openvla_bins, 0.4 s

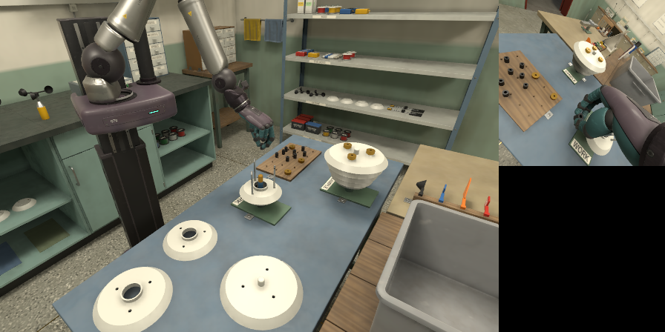R 42 -76 941, 4 86 52, 94 15 -31, 5, tips 15 37 124, 23 57 125, 6 57 125, -10 41 57, -22 42 52. Base. Camera 577, -3 -86 -51

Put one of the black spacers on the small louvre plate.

113 144 58 129 172 151 0 128 128 128 128 128 128 128 128 128 128 128 128 128 128 128 128 128 128
